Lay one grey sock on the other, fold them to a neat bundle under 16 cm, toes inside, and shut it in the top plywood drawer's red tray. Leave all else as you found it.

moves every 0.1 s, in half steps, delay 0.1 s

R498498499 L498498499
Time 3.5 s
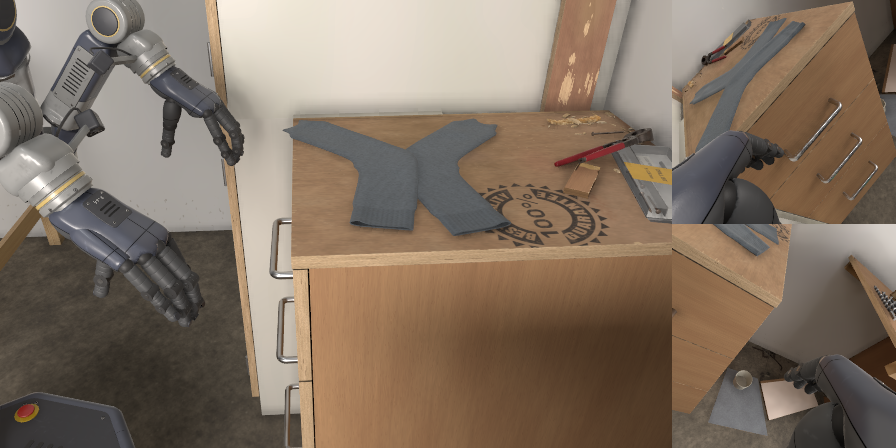C532 R446604375500600500597500476096t515488623i521606624m504606625r487607622l472604602e366607374 L445599462500600500403500524096t515512623i521394624m504394625r487393622l472396602e374609477

R498494499 L498494499
R498484499e500484500 L498484499e500484500
R499470498e497468497 L499468498e498468493
R497456497e498458499 L497456497e501458498
R496448499e507456506 L496446499e508452515
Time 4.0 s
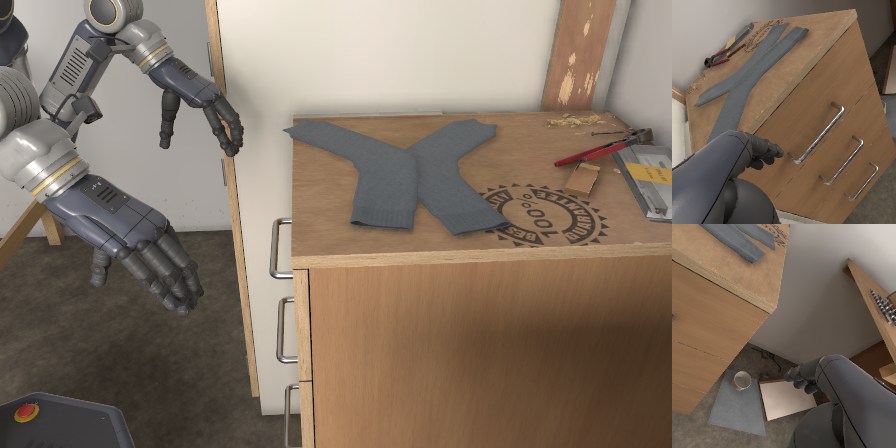C532 R446599375500600500597500476096t515488623i521606624m504606625r487607622l472604602e366603374 L445594462500600500403500524096t515512623i521394624m504394625r487393622l472396602e374605477

R498450499e507456506 L498448499e508454517
R500458500e502460501 L498458499e501458504
R499462498e499462498 L499462498e499462498
R497460497e500460500 L499460498e501460498
R498458499e500460500 L498458499e500460500
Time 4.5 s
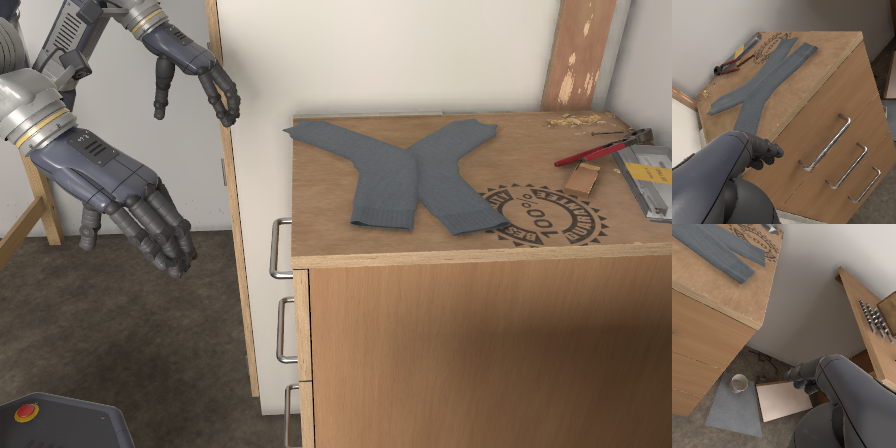C532 R446586375500600500597500476096t515488623i521606624m504606625r487607622l472604602e367591375 L445582462500600500403500524096t515512623i521394624m504394625r487393622l472396602e375593479

R498460499e500460500 L498460499e499460498
R498460499e498460499 L498460499e499462498
R498466499e495464495 L498466499e493464488
R499480498e492474492 L497480497e491476481
R497494497 L497492497
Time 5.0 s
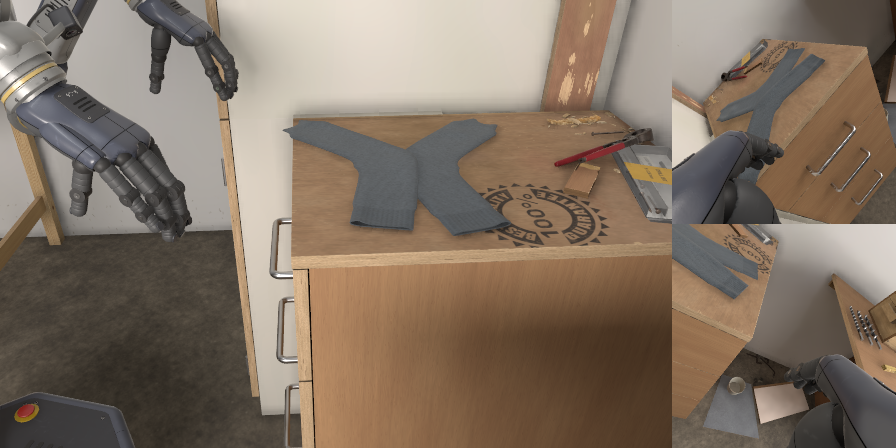C532 R446576375500600500597500476096t515488623i521606624m504606625r487607622l472604602e367580375 L445572462500600500403500524096t515512623i521394624m504394625r487393622l472396602e375582478

hold
hold
hold
hold
hold
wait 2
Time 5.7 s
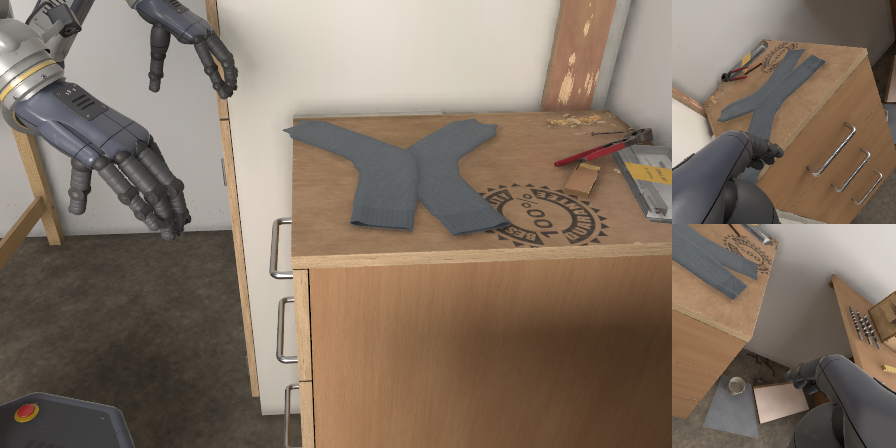C532 R446576375500600500597500476096t515488623i521606624m504606625r487607622l472604602e366579374 L444571462500600500403500524096t515512623i521394624m504394625r487393622l472396602e374581477

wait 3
L499498498
L501496496501500498500
L504494495501500496500e510502494
L506492491501500496500e515504490
L509490488501502496500e518504488
L510488486500502494500e518504486
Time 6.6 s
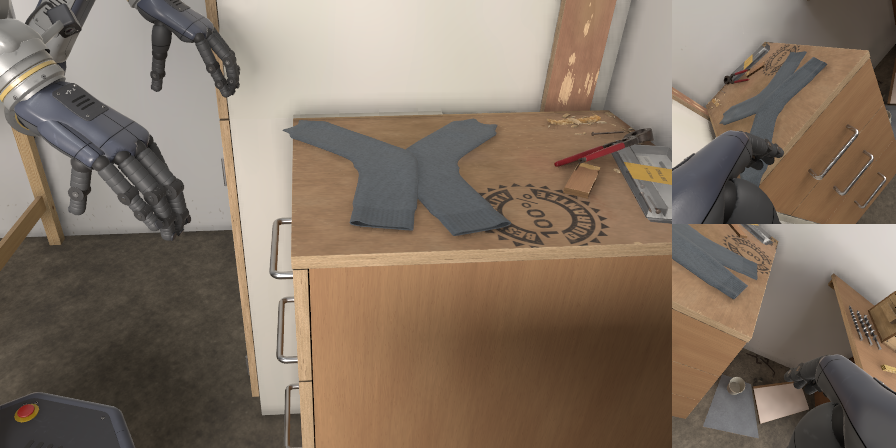C532 R446576375500600500597500476096t515488623i521606624m504606625r487607622l472604602e366579374 L446570461501600500403501524096t515512623i521394624m504394625r487393622l472396602e376581476

L511488484500500494500e519504484
L511488482500500494500e521504483
L512488480500500494500e520504479
L512488478500502494500e521504477
L511488476499502496500e520504472
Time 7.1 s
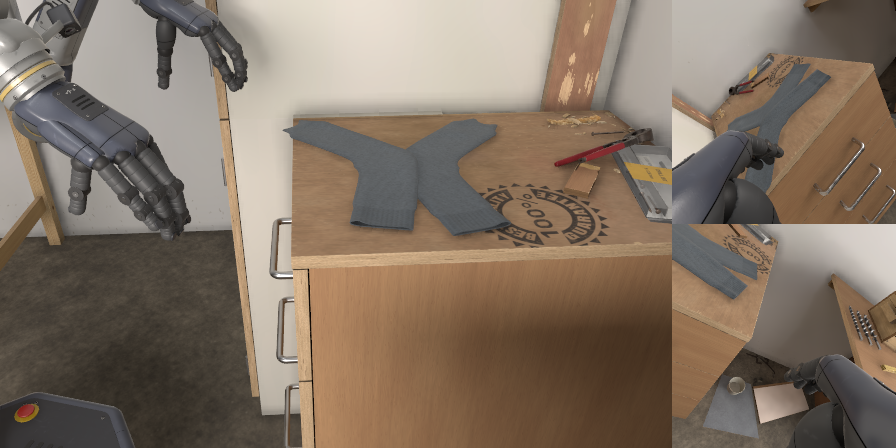C532 R446576375500600500597500476096t515488623i521606624m504606625r487607622l472604602e366579374 L450568456507600500403507524096t515512623i521394624m504394625r487393622l472396602e381582471

L509492475497500495500e519504470
L505494474e513506468
L503494474499500498500e511504468
L501496473498500499500e509504467
L499502475e505506468
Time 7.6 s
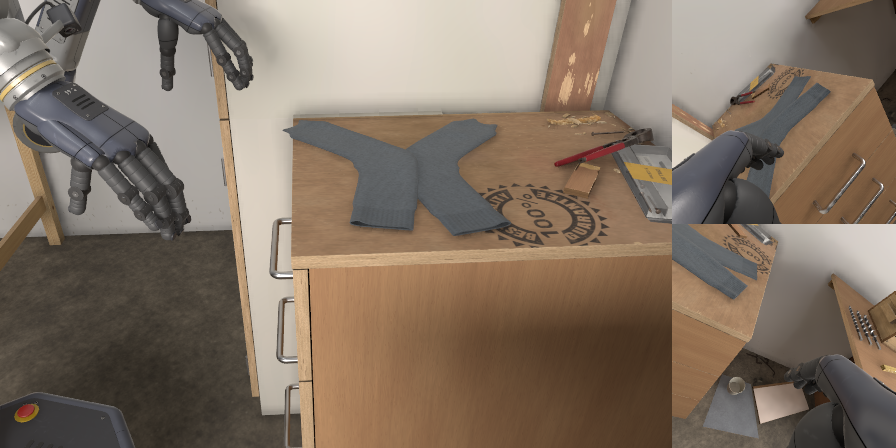C532 R446576375500600500597500476096t515488623i521606624m504606625r487607622l472604602e366579374 L453566450510599498404510525096t515512623i521394624m504394625r487393622l472396602e386584463

L496504476498500501500e500506469
L494504478e498504470
L491508479499498502500e493504473
L489510480501498504500e492502475
L488510482500500506500e492502477
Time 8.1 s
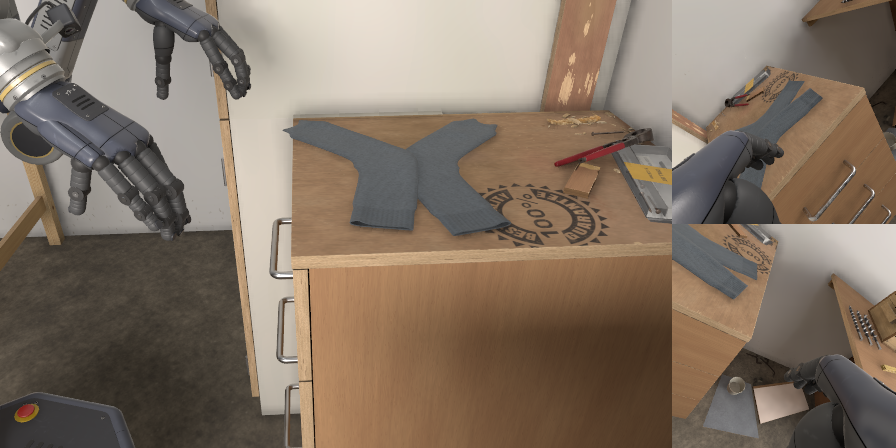C532 R446576375500600500597500476096t515488623i521606624m504606625r487607622l472604602e366579374 L452567443509600497403509524096t515512623i521394624m504394625r487393622l472396602e386585455

L490510485501500504500e491502481
R498500499 L489512487501500504500e490502485
L486512490503500505500e489502487
L488510492503500505500e489500489
L489508493503500505500e492500492
